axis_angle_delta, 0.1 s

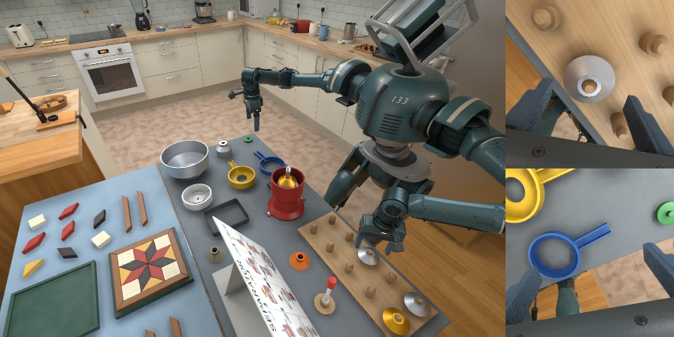R 400 -402 212, 1 0 -100, -20 -98 0, 110. L 345 270 75, 0 -1 -100, 71 -71 1, 77. Base. Camera 863 500 779, -35 -69 -64, -88 48 -4

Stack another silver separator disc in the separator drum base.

right position: 0.0 0.0 0.0
left position: 0.0 0.0 -2.1; rotation: 0.67 -0.75 0.00 0.3
base: 0.0 0.0 0.0
